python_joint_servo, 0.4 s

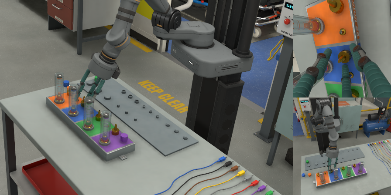R joints 17 -42 38 118 -74 21 -44, 621 55 65, 38 -14 -91, -74 -64 -20, 48. Torso joints 773. Base. Camera 1232 1496 990, -46 -74 -50, -87 48 9
arm.servo_j([0.290, -0.735, 0.665, 2.059, -1.286, 0.370, -0.765])
arm.gripper.move(0.048)
torso.move(0.773)
base.move(0.000, 0.000, 0.000)

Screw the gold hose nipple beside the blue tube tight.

arm.servo_j([0.134, -0.400, 0.695, 1.867, -0.413, 0.517, -1.862])
